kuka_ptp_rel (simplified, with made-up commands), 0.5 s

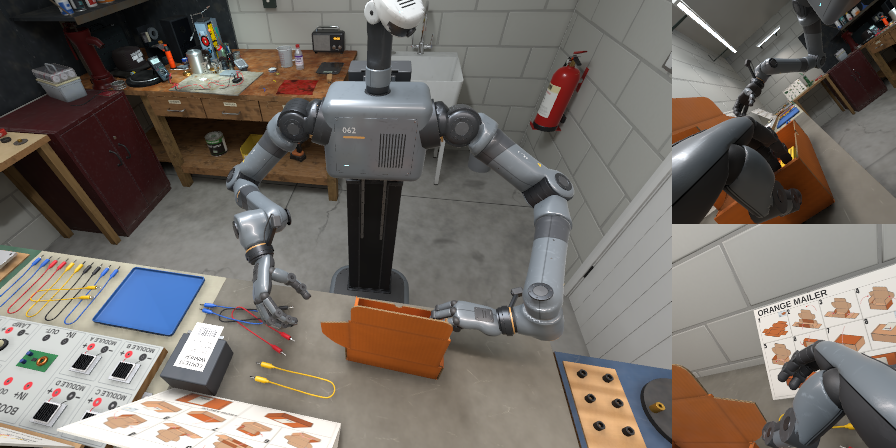R joints 1 47 -15 132 38 -47 79, 547 -141 205, 21 79 -57, 96 -26 0, 53, tips 17 13 123, 27 81 125, 6 82 124, -16 82 121. L joints 19 61 -26 94 130 -73 -86, 475 203 67, -4 -50 -86, 5 86 -51, 31, tips 17 -23 123, 26 -71 125, 6 -71 124, -15 -71 121. Torso joints 721. Base. Camera 907 23 831, -70 -13 -70, -14 99 -4

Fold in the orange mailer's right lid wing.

R: GRIP(38.4)
R: SET_thumb({thumb_x 0.0, thumb_y 3.3, thumb_z 0.1})
R: SET_index({index_x -0.6, index_y -5.9, index_z 0.0})
R: SET_middle({middle_x 0.0, middle_y -6.7, middle_z 0.1})
R: SET_ring({ring_x 0.4, ring_y -5.6, ring_z 0.0})
L: GRIP(18.8)
L: SET_thumb({thumb_x 0.0, thumb_y -5.7, thumb_z 0.0})
L: SET_index({index_x -0.2, index_y 8.5, index_z 0.1})
L: SET_middle({middle_x 0.0, middle_y 8.5, middle_z 0.0})
L: SET_ring({ring_x 0.4, ring_y 8.5, ring_z 0.0})
